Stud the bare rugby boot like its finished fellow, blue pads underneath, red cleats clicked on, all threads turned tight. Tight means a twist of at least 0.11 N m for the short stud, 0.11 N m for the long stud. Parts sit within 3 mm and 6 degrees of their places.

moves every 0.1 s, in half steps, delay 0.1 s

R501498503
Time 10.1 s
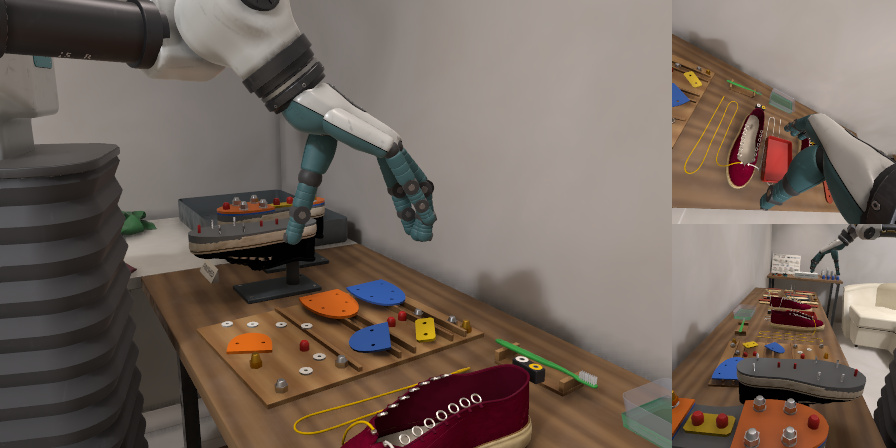C514 R504531379500600500598500519096t515488623i521606624m504606625r487607622l472604602e409482336

B499500504
B495499513
B490497526
B485495539
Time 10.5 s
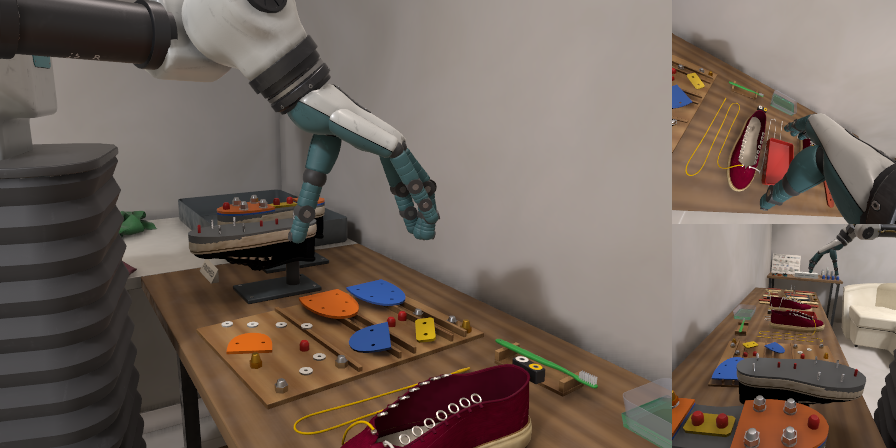C514 R506531382500600500598500522096t515488623i521606624m504606625r487607622l472604602e410482336

B480494550
B476493559
B474492567
R497496503 B472491573
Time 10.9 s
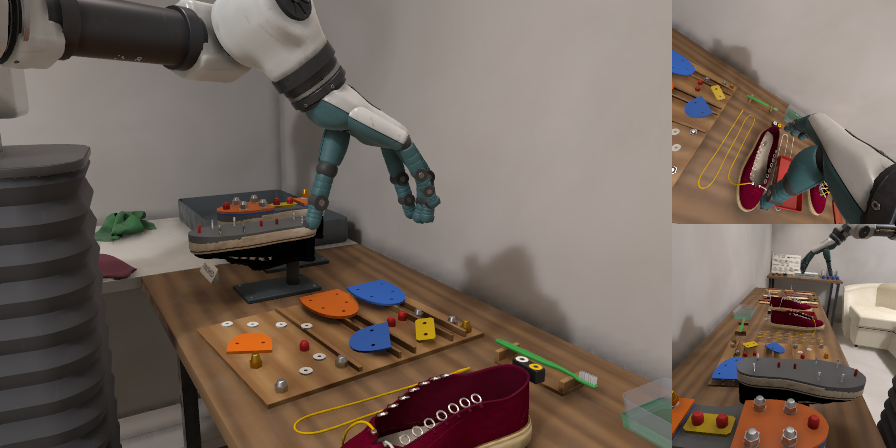C514 R508531402500600500592500540096t515488623i521606624m504606625r487607622l472604602e424482339

B471490575
B471490577
B473490573
B474491568
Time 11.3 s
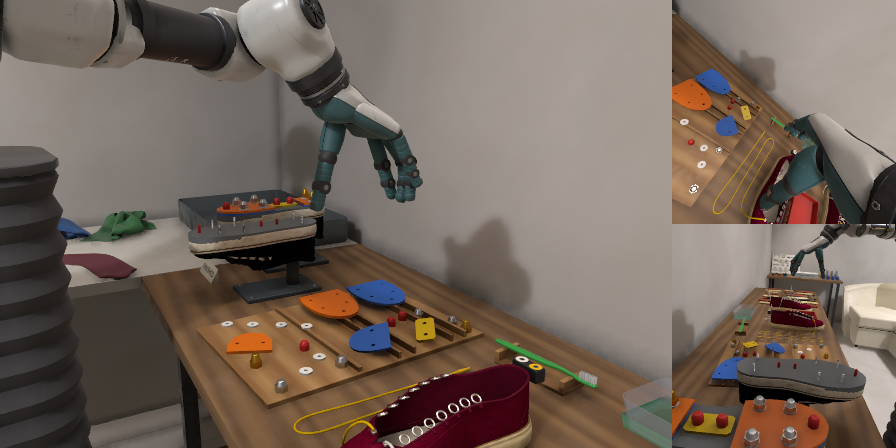C514 R506531425500600500581500559096t515488623i521606624m504606625r487607622l472604602e438482346

B476492563
B479494554
B483495544
B488497531
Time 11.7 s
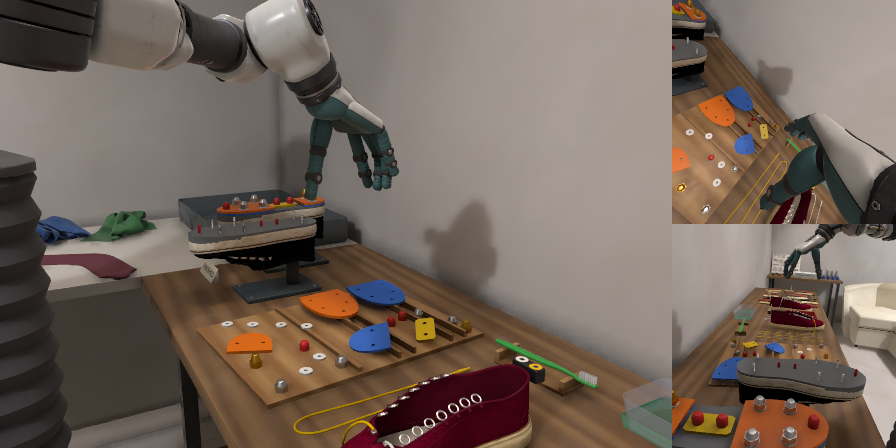C514 R501531442500600500569500572096t515488623i521606624m504606625r487607622l472604602e448482353

B493498518
hold
hold
hold
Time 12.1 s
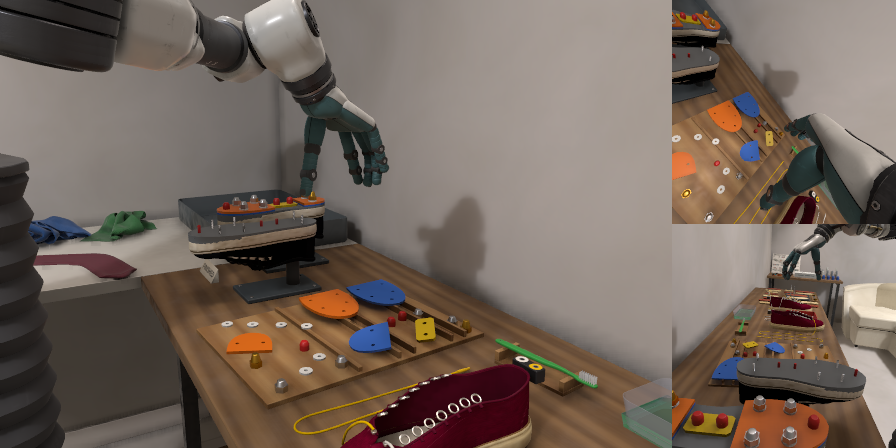C514 R500531446500600500567500574096t515488623i521606624m504606625r487607622l472604602e450482354

hold
hold
hold
hold
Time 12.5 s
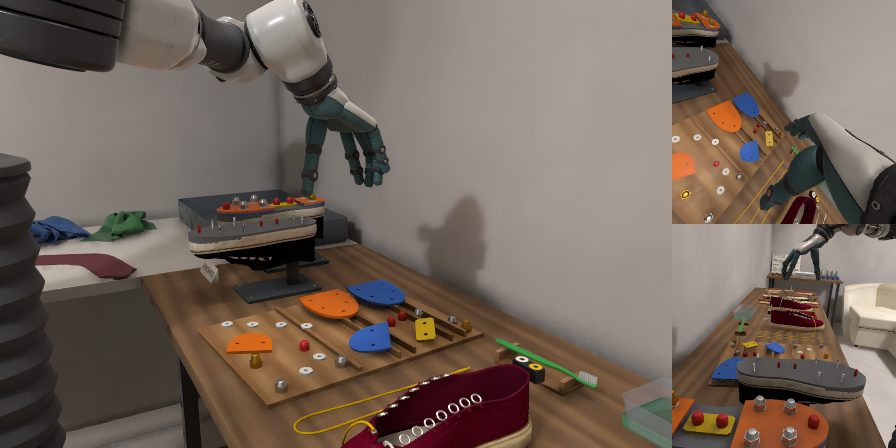C514 R501531446500600500567500574096t515488623i521606624m504606625r487607622l472604602e450482354

hold
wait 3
R499498502
R506498500501504498500
R519496494501510498500e497516501
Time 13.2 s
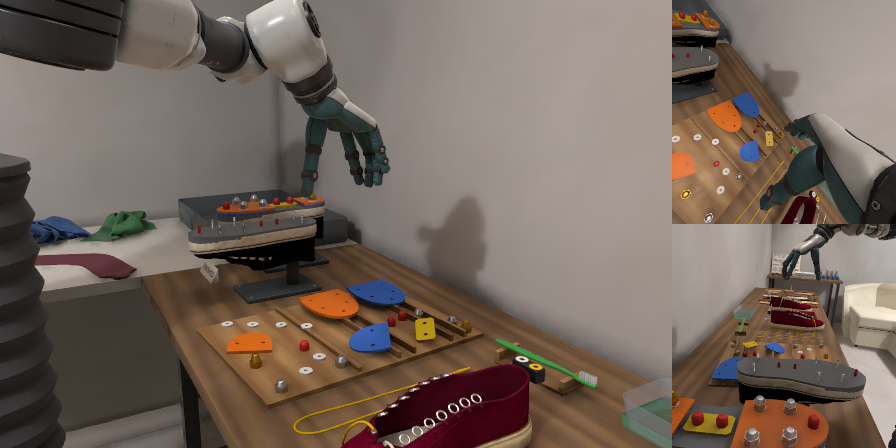C514 R501531446500600500567500574096t515488623i521606624m504606625r487607622l472604602e450481354

R532498488501516498500e492530505
R543500482501522496500e492540505
R552502474502528494500
R558506468501534496500
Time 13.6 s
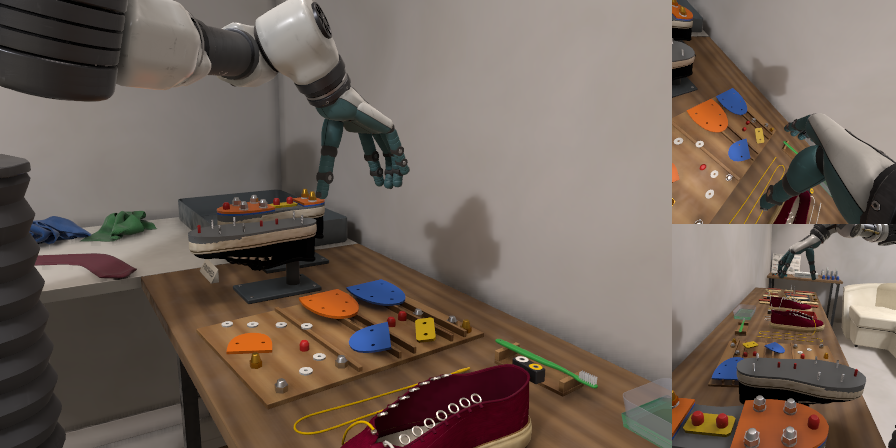C514 R510532442503600501578497563096t515488623i521606624m504606625r487607622l472604602e449488355

R563512461503540497500
R562520457503546499500
R560528452502550501500
R551540453502552505500
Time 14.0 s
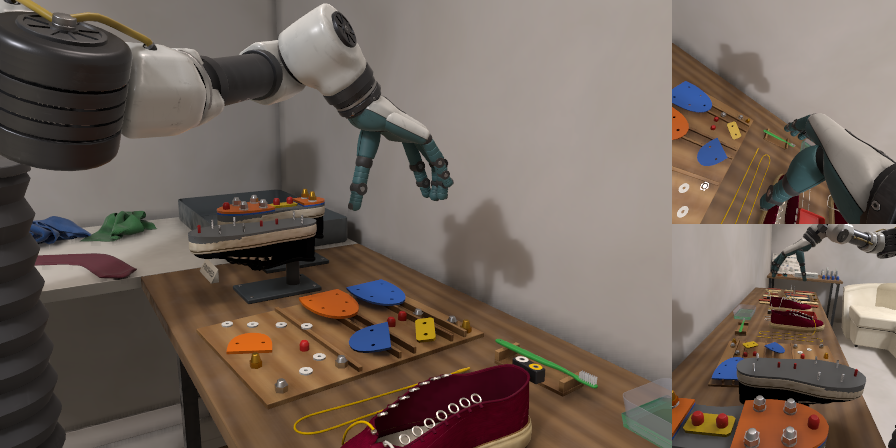C514 R523536433503600503593496536096t515488623i521606624m504606625r487607622l472604602e447502361

R542550456502554507500
R530560464498556510500
R517566476498558512500
R506570494500556511500
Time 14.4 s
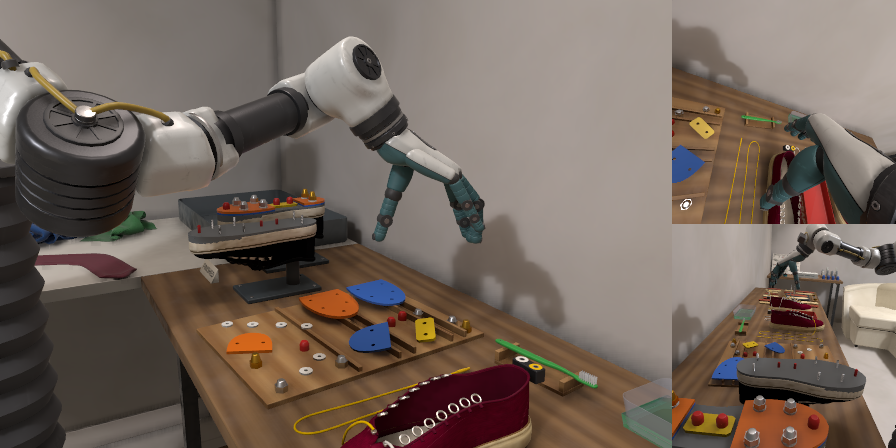C514 R530548425497600503600503497096t515488623i521606624m504606625r487607622l472604602e444517375

R498568510502552507500
R493566525501550504500
R488562538499546502500
R483554553498542499500
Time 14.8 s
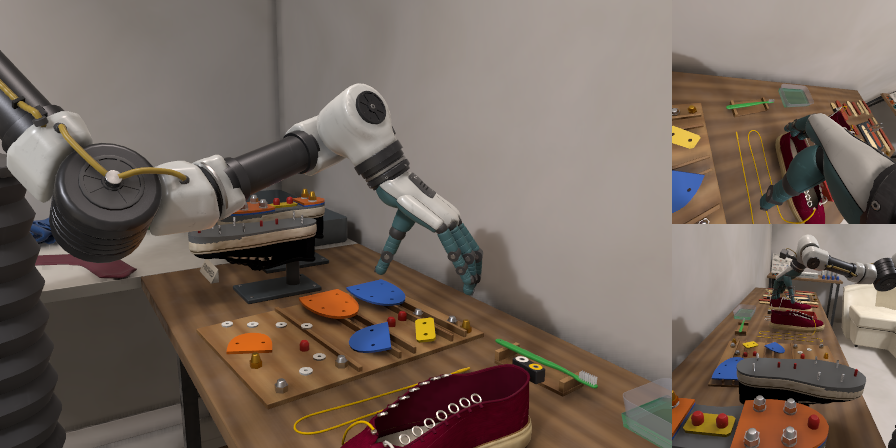C514 R529562429494600506593507463096t515488623i521606624m504606625r487607622l472604602e440528394

R476548561498536499500
R471538568496530499500
R468530569494526498500
R466522571495522496500
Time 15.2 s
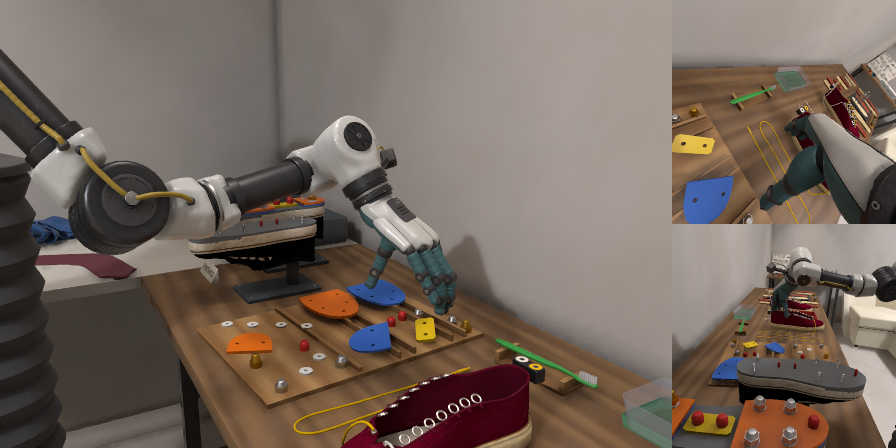C514 R524571442496600505582506443096t515488623i521606624m504606625r487607622l472604602e435532414

R467514567495516496500
R469508561495512496500
R473502552494510498500
R476498542496508499500
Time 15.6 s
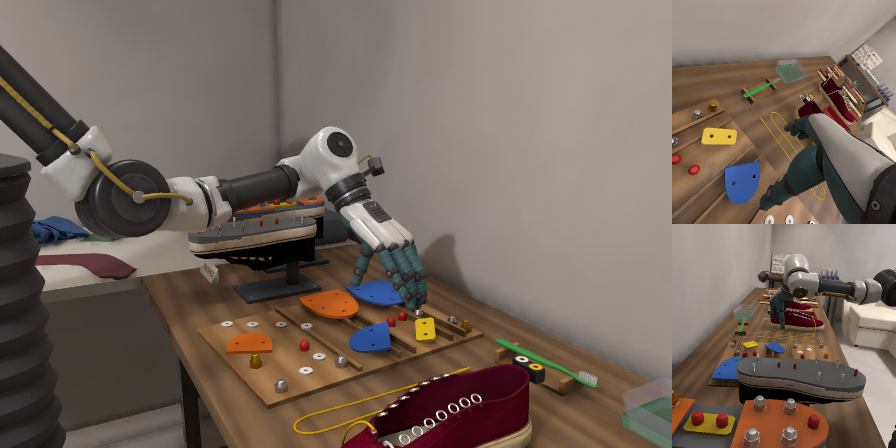C514 R519573453499600502576502436096t515488623i521606624m504606625r487607622l472604602e432532425

R482496532499506497500
R489496519499502497500
R493496508
hold
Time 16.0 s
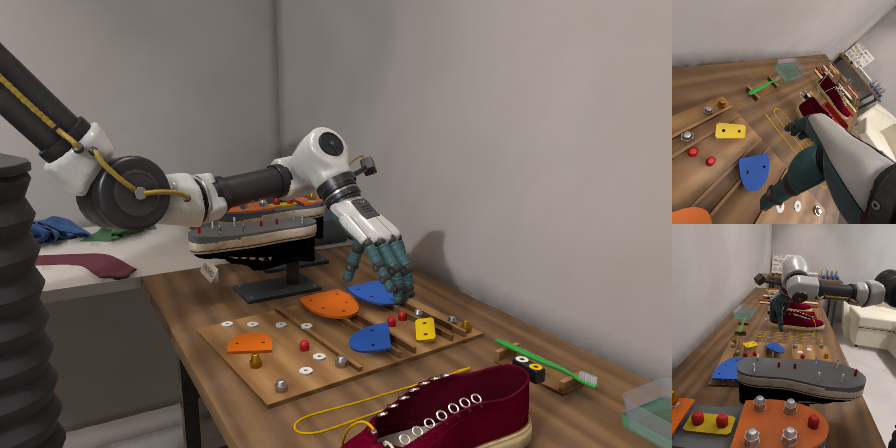C514 R516574459500600500574500433096t515488623i521606624m504606625r487607622l472604602e429532432

hold
hold
hold
R496494501
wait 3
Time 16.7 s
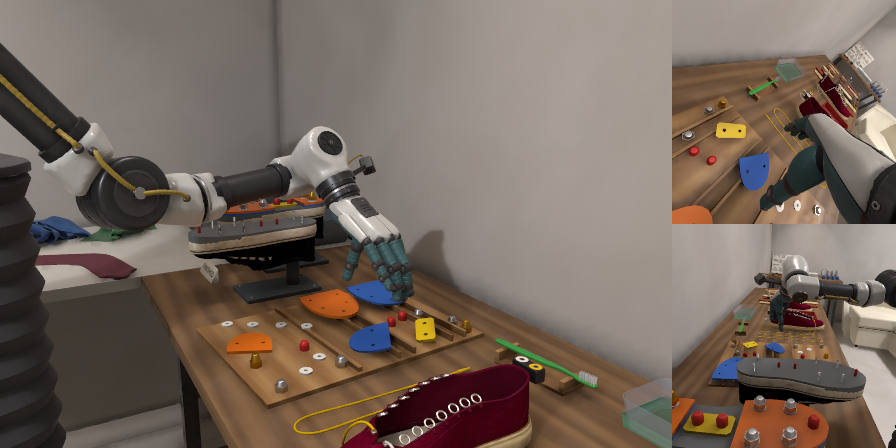C514 R516573459500600500574500433096t515488623i521606624m504606625r487607622l472604602e429532432

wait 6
Rr500498500
Ri501500500m501500500r500475500l501490505
Ri502500500m502500500r501445484l504460505
Rr502440459l507438484
Ri502500500r502461446l506447457
Rr502486465l503475456
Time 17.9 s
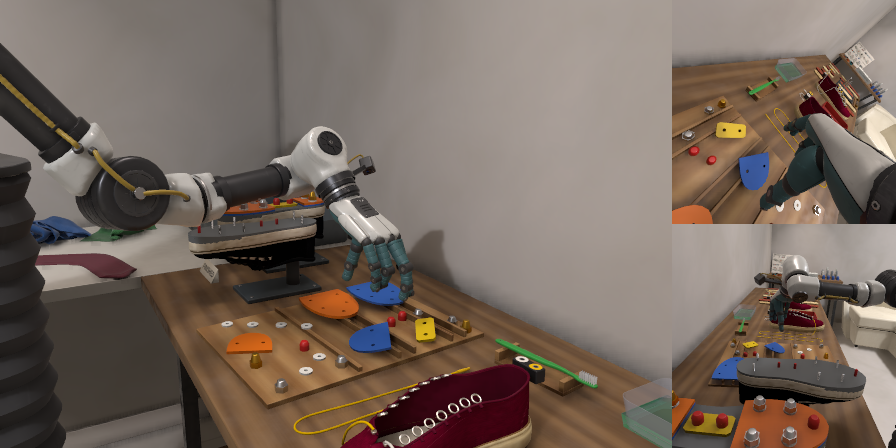C514 R516573459500600500574500433096t515488623i523606624m506606625r489545594l477551599e429532432

Rl500497472
Rr500500498l500501493
R498494499500502500500t500506501i500492501m500493500r500501495l500501496
R496486499501506498500t500511501m500488500
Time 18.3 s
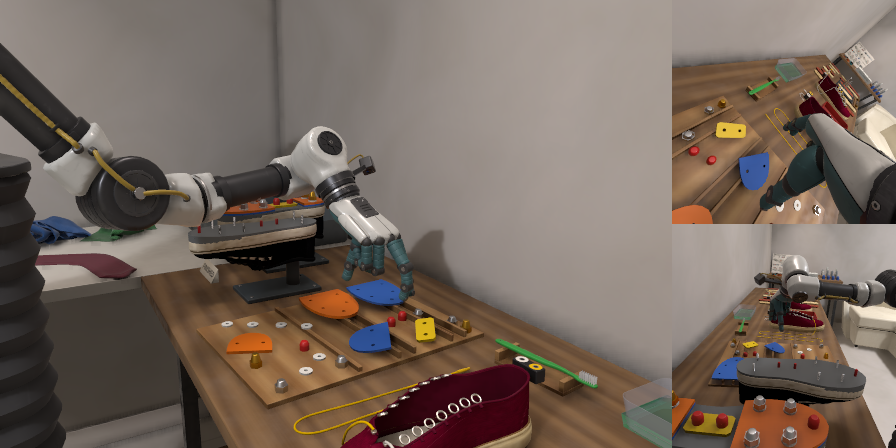C514 R516573459500600500574500433096t515488623i524605624m506606625r490540570l478539562e429532432

R496482499503512499500t500508501i500493501
R496484501503526497500t500506500i500496500m500495500
R495490502506542494500t500506501i500496500m500498500
R493494502509556493500t500515501i499492501m500494500r500500498l501500498
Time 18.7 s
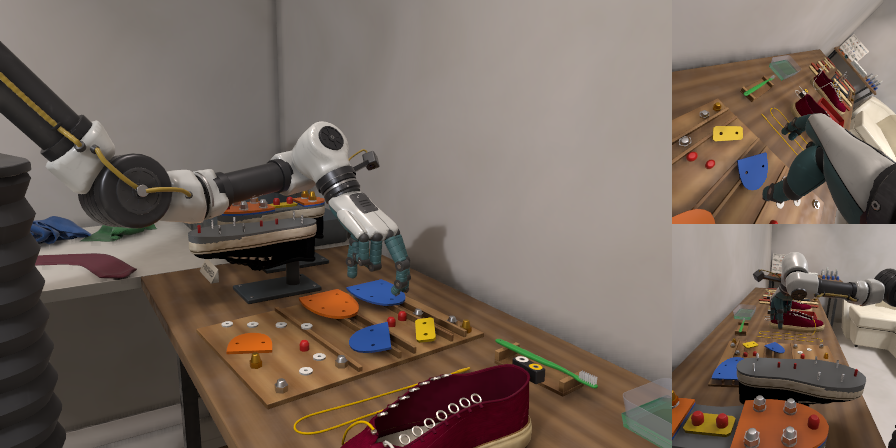C514 R516571459502600502565500424082t515498624i524595626m506595625r490540566l478539560e431529435

R493494502512564490500t500499500i500500499m501500500r500500501l501500500
R491496501517568489500t500496499i500502500r500500501
R489498500519566488500m500503500r500500501
R492498499518556485500
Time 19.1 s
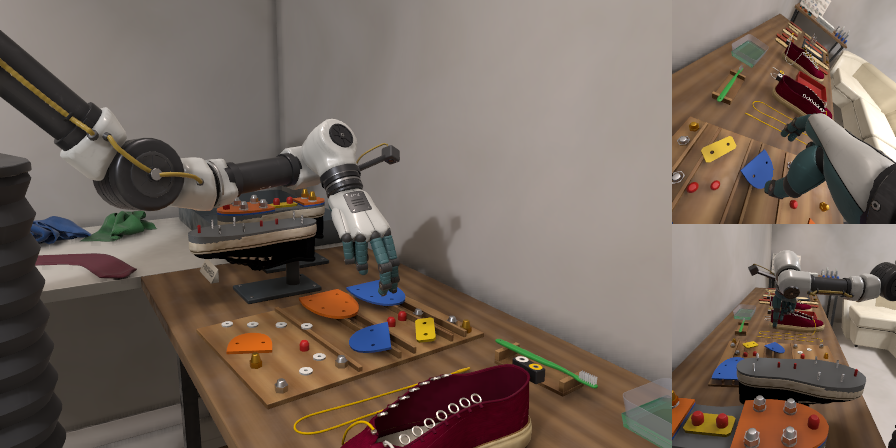C514 R515571460511599509525506403079t515501625i524594625m507594625r490540566l479539560e434525439

R494500500516544486500t500499500
R496508501510528491500
R496512501506514496500
hold
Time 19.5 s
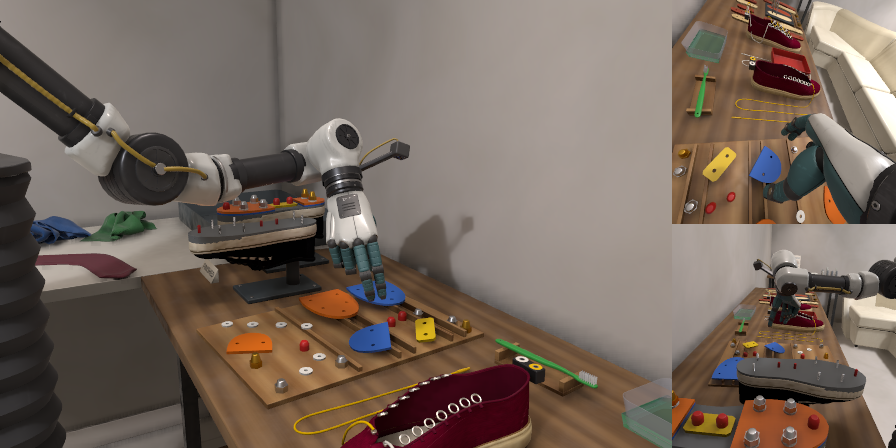C514 R515572460522597514500514401081t515499624i524595626m506594625r490540566l479539560e434525439

hold
R498496499
hold
hold
R498502499
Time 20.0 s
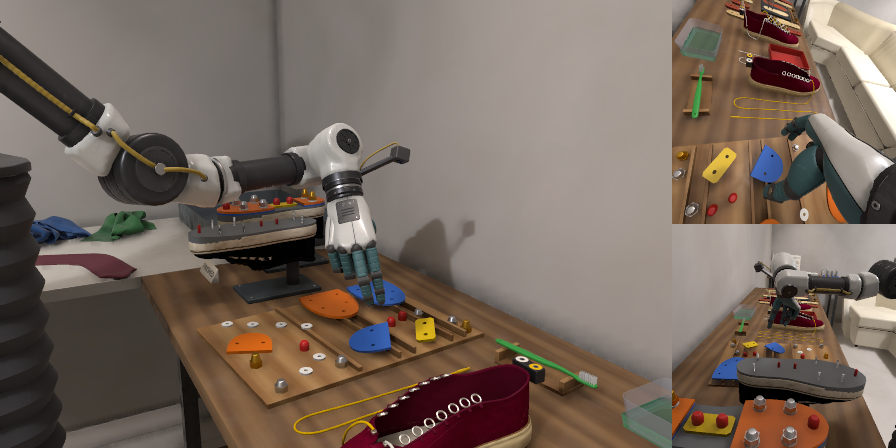C514 R515573460522596514498515401081t515499624i524595626m506594625r490540566l479539560e434525439

R498516499e501518498
R496534501e501538498
R496550501e501554498
R497550501e502554501
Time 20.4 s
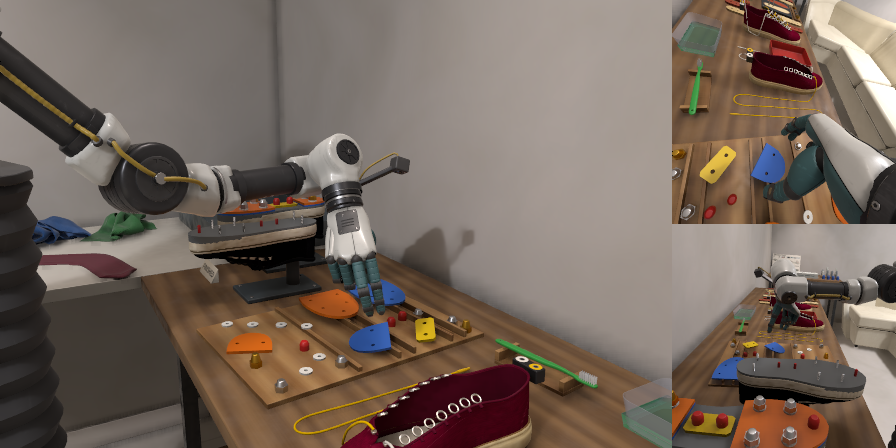C514 R515581460522596514498515401081t515499624i524595626m506594625r490540566l479539560e434531439

R498544499e503552499
R498532499e503550497
R498514499e503536497
R497498501
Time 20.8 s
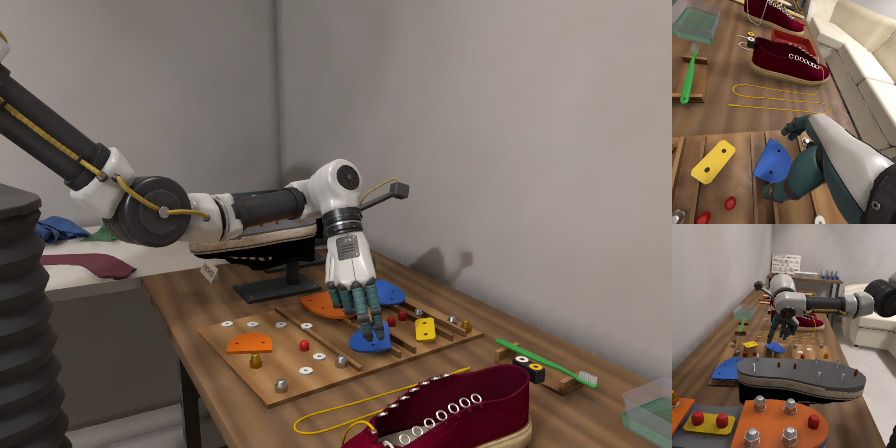C514 R515589460522596514498515401081t515499624i524595626m506594625r490540566l479539560e434539439

hold
hold
hold
hold
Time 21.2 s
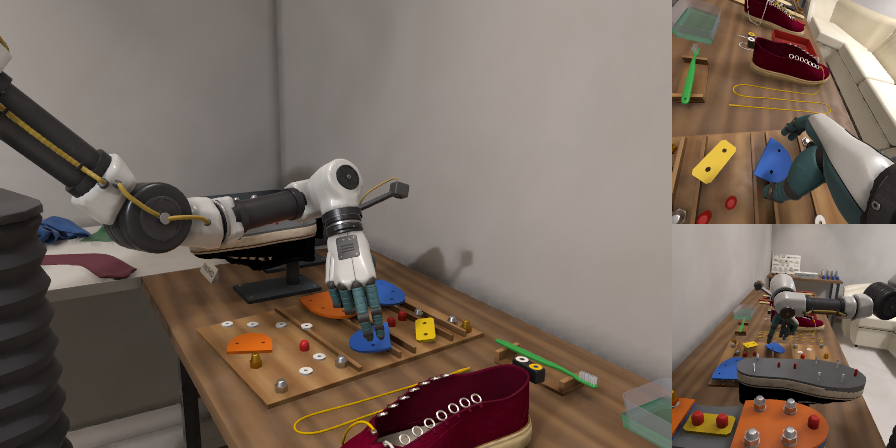C514 R515588460522596514498515401081t515499624i524595626m506594625r490540566l479539560e434541439

R498498499
hold
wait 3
R498508499501502498500
R496518501
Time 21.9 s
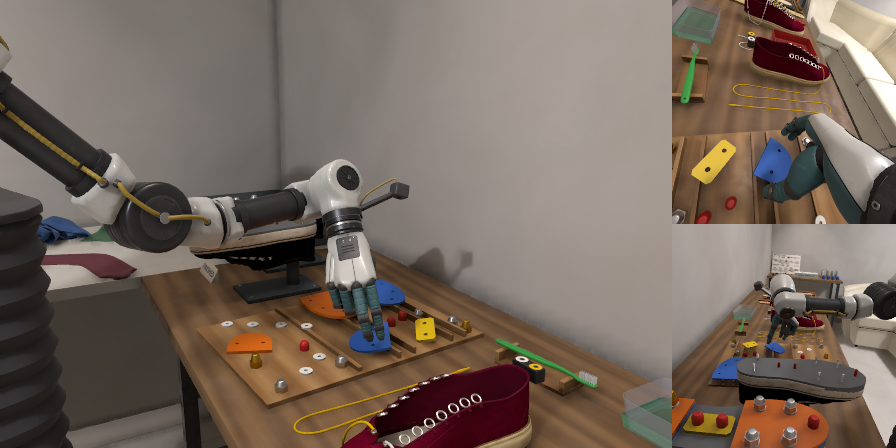C514 R515588460523596514498515401081t515499624i524595626m506594625r490540566l479539560e434541439

R496524501
R496522501
R498518499
R498512499
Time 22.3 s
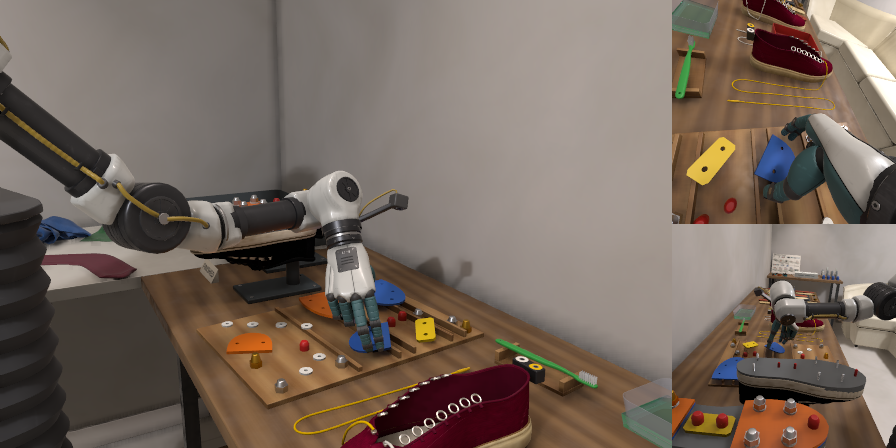C514 R515593460523596514498515401081t515499624i524595626m506594625r490540566l479539560e434541439

R498506499
R497502501
R497500501
hold
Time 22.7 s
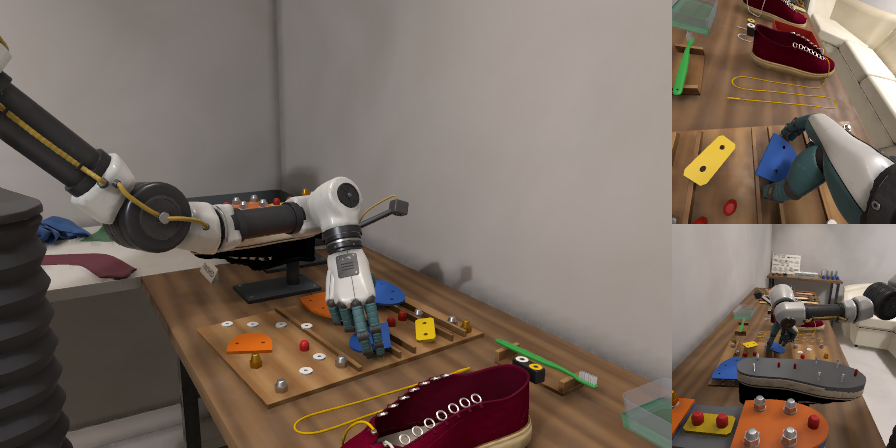C514 R515595460523596514498515401081t515499624i524595626m506595625r490540566l479539560e434541439

hold
Rt500505500i500496500m500495500
hold
Rt500505500m500495500
Rt500505500i500497500m500495500
Rt500505500i500496500m500495500
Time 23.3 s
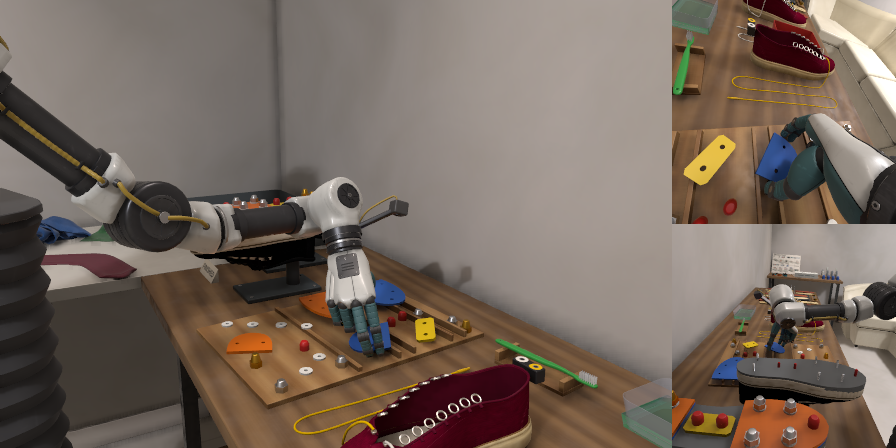C514 R515595460523596514498515401072t515504624i524591626m506590625r490540566l479539560e434541439

Rt500505500m500495500
Rt500501500i500501500m501500500
Rt500505500i500499500m500498500r500500499l500500499
Rt500508500i500498500m500497500r500500497l500500497
hold
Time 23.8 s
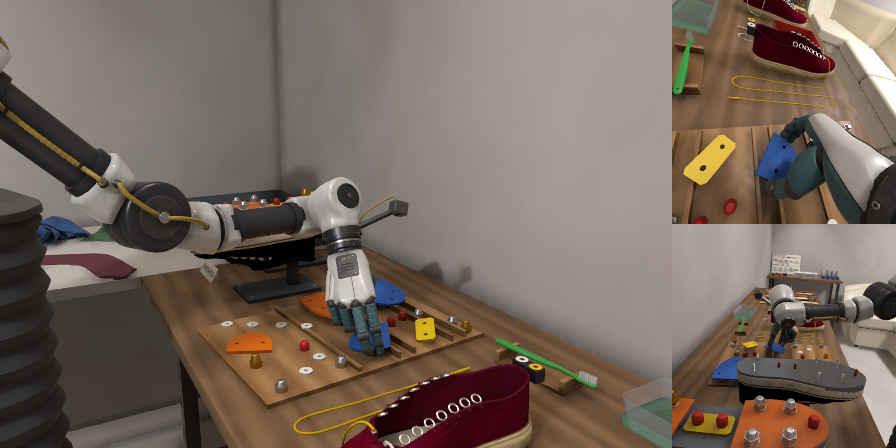C514 R515595460523596514498515401067t515507624i524589626m506587625r490540565l479539559e434541439

Ri500497500m500495500r500500497
R496494499t501507500i500496500r500500497l500500498
R496492499l501500498
R498490499t501507500i500496500m500495499r500500497l501501498
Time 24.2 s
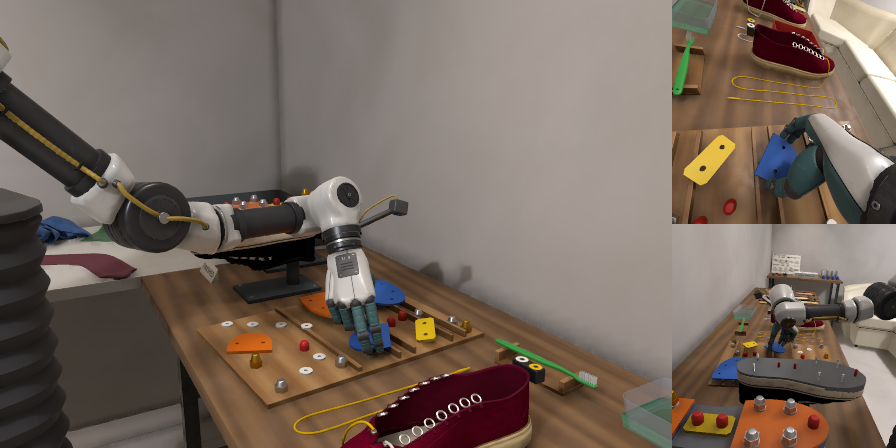C514 R515595460523596514498515401061t515510624i524587626m506585625r490540562l479540556e434541439

R498488499t500506500i500496500m500495500r500500497l500501498
R498484499t500506500r500501498l500500498
R497476501500498500500t500506500i500496500m500496500r500501498l500501498
R497460503498492499500t500505500i500496500m500496500
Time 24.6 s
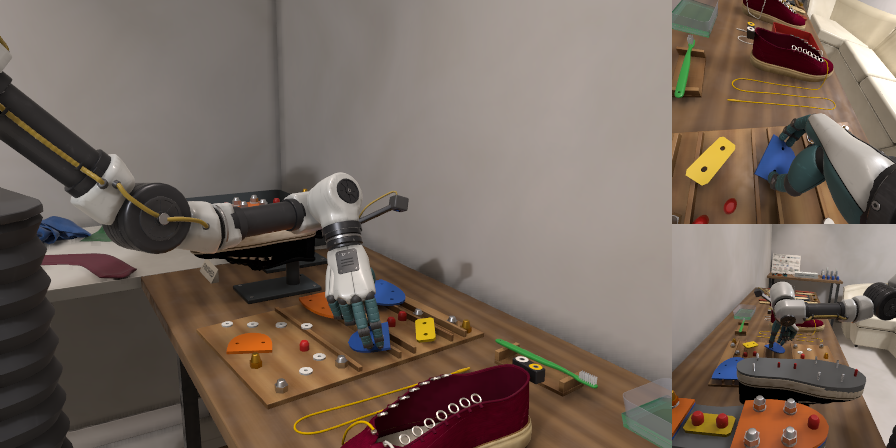C514 R515593460523596514498515401049t516517624i524583626m506580625r490540559l479540553e434541439

R494450511496478499500t499502500i500496500m500496500r500500507l500499506
R492464510496478501500t499503500i500495500m500495500l500498507
R494484506t499503500i500495500m500495500
Ri500495500m500495500
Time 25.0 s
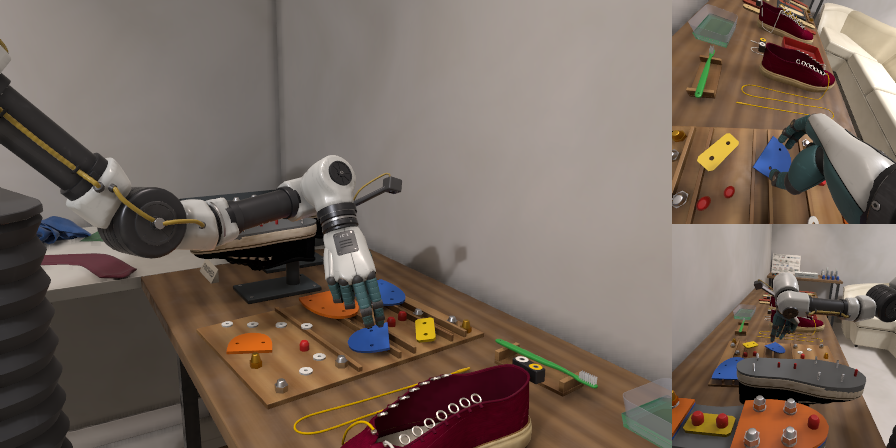C514 R514586462521597515509513401039t515521624i524577626m506574625r491541565l479539559e432543438

Rt500504500i500494500m500495500
Rt500504500i500495500m500495500
Rt500504500i500494500m500495500
R496496499t500504500i500494500m500495500
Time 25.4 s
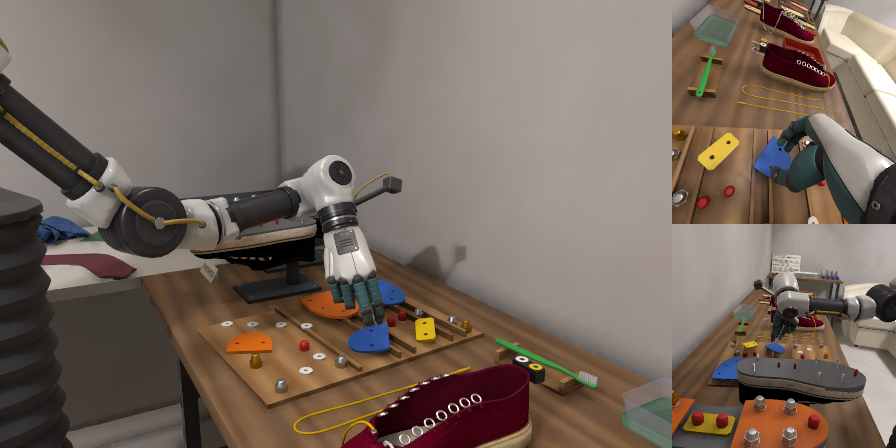C514 R514586462521597515509513401028t515526624i524570626m506568625r491541566l479539560e432542439

Rt500504500i500494500m500495500
Rt500504500i500494500m500495500
Rt500504500i500494500m500495500
Rt500504500i500494500m500495500
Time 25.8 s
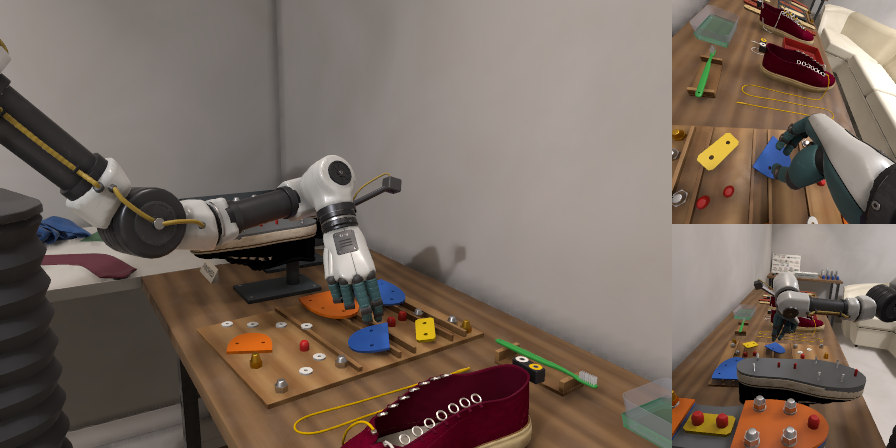C514 R514586462521597515509513401017t515530625i524562626m506562625r491541566l479539560e432543438

Rt500505500i500494500m500495500
Rt500505500i500494500m500495500
Rt500505500i500494500m500495500
Rt500505500i500494500m500495500
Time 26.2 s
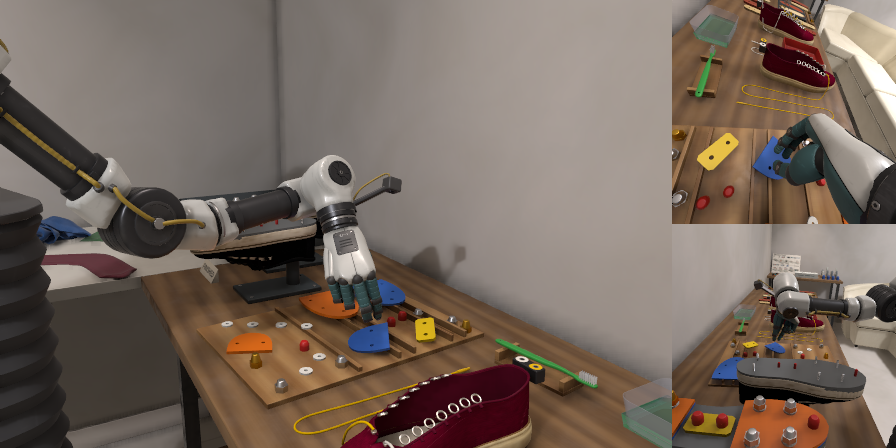C514 R514586462521597515509513401005t515536625i524555626m506555625r491541566l479539560e432543438

Rt500505500i500495500m500495500
Rt500505500
Rt500502499i499497499m500499499
Rt500506498i499496499m500497499r500500499l500500499
